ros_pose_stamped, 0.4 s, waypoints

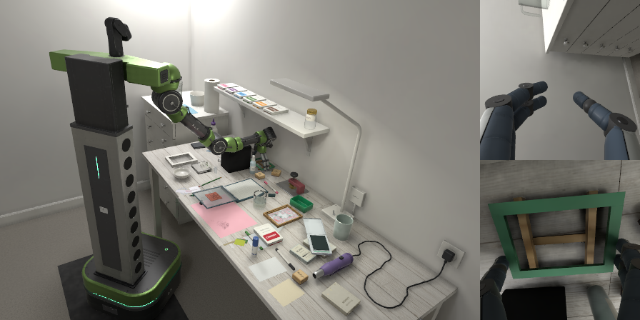R 587 -568 18, -1 0 -100, -63 -78 0, 126, tips 0 -80 142, 12 81 142, -12 80 142. L 542 411 241, 87 35 -34, -32 -12 -94, 36, tips 0 27 145, 12 -26 147, -12 -26 146. Base. Camera -1262 -1054 1024, 84 28 -46, 34 -94 5
right_pose: {position: {x: 0.5874, y: -0.5681, z: 0.0184}, orientation: {x: 0.943, y: -0.333, z: -0.002, w: 0.002}}
right_gripper: {position: 0.1261}
right_thumb: {thumb_x: 0.0000, thumb_y: -0.0797, thumb_z: 0.1420}
right_index: {index_x: 0.0115, index_y: 0.0809, index_z: 0.1425}
right_middle: {middle_x: -0.0115, middle_y: 0.0805, middle_z: 0.1425}
left_pose: {position: {x: 0.5423, y: 0.4107, z: 0.2412}, orientation: {x: -0.678, y: 0.461, z: -0.320, w: 0.475}}
left_gripper: {position: 0.0359}
left_thumb: {thumb_x: 0.0000, thumb_y: 0.0272, thumb_z: 0.1454}
left_index: {index_x: 0.0115, index_y: -0.0258, index_z: 0.1466}
left_middle: {middle_x: -0.0115, middle_y: -0.0258, middle_z: 0.1464}
base: {forward: 0.0000, left: 0.0000, turn_left: 0.000}

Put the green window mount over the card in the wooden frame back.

right_pose: {position: {x: 0.5863, y: -0.5698, z: 0.0383}, orientation: {x: 0.943, y: -0.333, z: -0.003, w: 0.002}}
right_thumb: {thumb_x: 0.0000, thumb_y: -0.0700, thumb_z: 0.1461}
right_index: {index_x: 0.0115, index_y: 0.0741, index_z: 0.1451}
right_middle: {middle_x: -0.0115, middle_y: 0.0725, middle_z: 0.1459}
left_pose: {position: {x: 0.5424, y: 0.4107, z: 0.2412}, orientation: {x: -0.678, y: 0.462, z: -0.319, w: 0.475}}
left_gripper: {position: 0.0363}
left_thumb: {thumb_x: 0.0000, thumb_y: 0.0274, thumb_z: 0.1451}
left_index: {index_x: 0.0115, index_y: -0.0261, index_z: 0.1467}
left_middle: {middle_x: -0.0115, middle_y: -0.0261, middle_z: 0.1464}
